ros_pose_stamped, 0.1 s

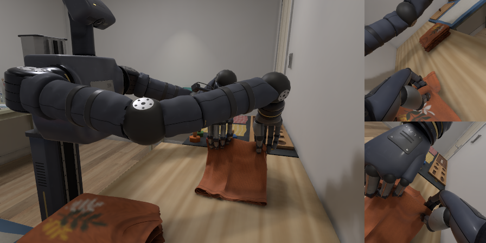R 628 25 114, 0 0 -100, 1 100 0, 2, tips 16 44 122, 20 62 126, 4 60 125, -13 54 122, -27 56 110. L 491 32 113, 0 0 -100, 1 100 0, 2, tips 15 -42 123, 20 -59 125, 4 -59 125, -13 -54 123, -28 -54 109. Base. Camera 593 -666 355, -28 93 -24, 96 29 1
right_pose: {position: {x: 0.6282, y: 0.0247, z: 0.1135}, orientation: {x: 0.003, y: 1.000, z: 0.000, w: 0.002}}
right_gripper: {position: 0.0023}
right_thumb: {thumb_x: 0.0161, thumb_y: 0.0435, thumb_z: 0.1217}
right_index: {index_x: 0.0201, index_y: 0.0617, index_z: 0.1257}
right_middle: {middle_x: 0.0040, middle_y: 0.0600, middle_z: 0.1252}
right_ring: {ring_x: -0.0128, ring_y: 0.0543, ring_z: 0.1218}
right_little: {little_x: -0.0273, little_y: 0.0562, little_z: 0.1096}
left_pose: {position: {x: 0.4913, y: 0.0318, z: 0.1132}, orientation: {x: 0.003, y: 1.000, z: 0.001, w: 0.001}}
left_gripper: {position: 0.0020}
left_thumb: {thumb_x: 0.0152, thumb_y: -0.0416, thumb_z: 0.1225}
left_index: {index_x: 0.0196, index_y: -0.0586, index_z: 0.1254}
left_middle: {middle_x: 0.0036, middle_y: -0.0585, middle_z: 0.1255}
left_ring: {ring_x: -0.0125, ring_y: -0.0544, ring_z: 0.1226}
left_little: {little_x: -0.0275, little_y: -0.0538, little_z: 0.1094}
base: {forward: 0.0000, left: 0.0000, turn_left: 0.000}

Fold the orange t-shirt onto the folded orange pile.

right_pose: {position: {x: 0.6284, y: 0.0247, z: 0.1163}, orientation: {x: 0.003, y: 1.000, z: 0.000, w: 0.002}}
right_gripper: {position: 0.0000}
right_thumb: {thumb_x: 0.0191, thumb_y: 0.0688, thumb_z: 0.1085}
right_index: {index_x: 0.0198, index_y: 0.0408, index_z: 0.1176}
right_middle: {middle_x: 0.0045, middle_y: 0.0503, middle_z: 0.1210}
right_ring: {ring_x: -0.0128, ring_y: 0.0542, ring_z: 0.1218}
right_little: {little_x: -0.0272, little_y: 0.0561, little_z: 0.1096}
left_pose: {position: {x: 0.4906, y: 0.0316, z: 0.1160}, orientation: {x: 0.002, y: 1.000, z: 0.001, w: 0.001}}
left_gripper: {position: 0.0000}
left_thumb: {thumb_x: 0.0194, thumb_y: -0.0700, thumb_z: 0.1078}
left_index: {index_x: 0.0195, index_y: -0.0397, index_z: 0.1170}
left_middle: {middle_x: 0.0044, middle_y: -0.0481, middle_z: 0.1208}
left_ring: {ring_x: -0.0125, ring_y: -0.0523, ring_z: 0.1218}
left_little: {little_x: -0.0275, little_y: -0.0537, little_z: 0.1093}
